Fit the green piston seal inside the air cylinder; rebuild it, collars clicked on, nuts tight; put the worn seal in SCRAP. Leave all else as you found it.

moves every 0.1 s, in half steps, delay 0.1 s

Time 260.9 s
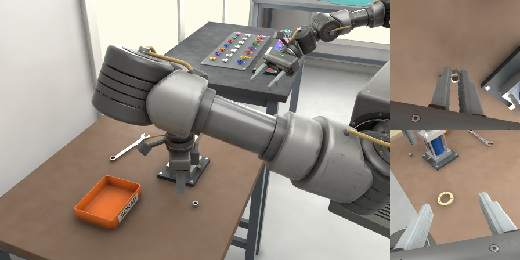C531 R550625526430550449441500581066e662573557 L487650431500600501489499599012e473554377

L490432544500392500500
L488436544500392500500e518472528
L487442549500394500500e526464538
L485446556500392500500e532460544
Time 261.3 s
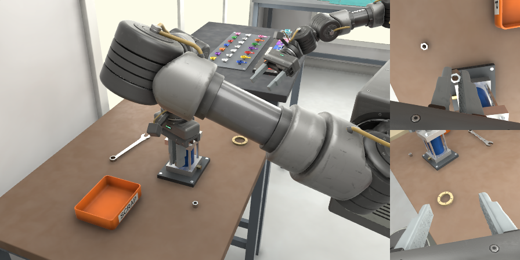C531 R550625526430550449441500581066e662573557 L485636439500600500423500564012e477548381

L484454563500392500500e532468550
L483462567500392500500e532476557
L482480565500398500500e525494561
L483498561501408502500e516514558
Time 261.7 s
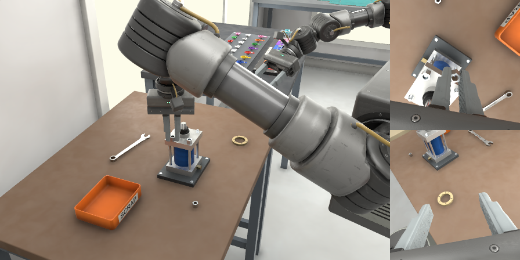C531 R550625526430550449441500581066e662573557 L483627450500600500400500503012e484541392

L488520540501436502500e503526539
L494528519502468499500e496524518
L499522503502490499500
hold
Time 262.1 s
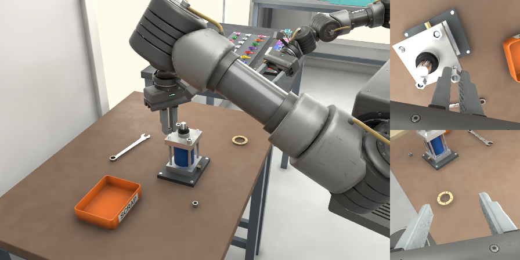C531 R550625526430550449441500581066e662573557 L480629460500600500414500449012e485544400

hold
hold
hold
L501500502
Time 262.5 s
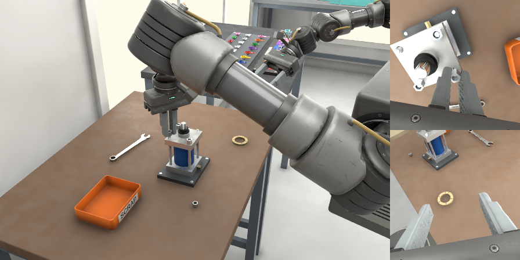C531 R550625526430550449441500581066e662573557 L480630460500600500415500448012e485545400

L501502502
L501510502
L500516500
hold
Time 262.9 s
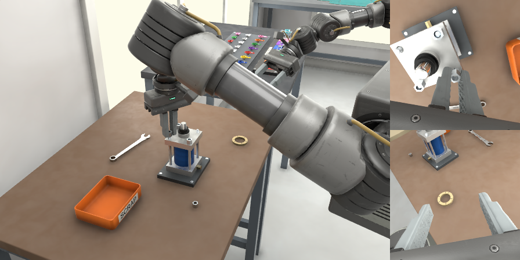C531 R550625526430550449441500581066e662573557 L480631461500600500415500448012e485546401

L500510500
hold
hold
L501502502500538500500
L501502502500576500500
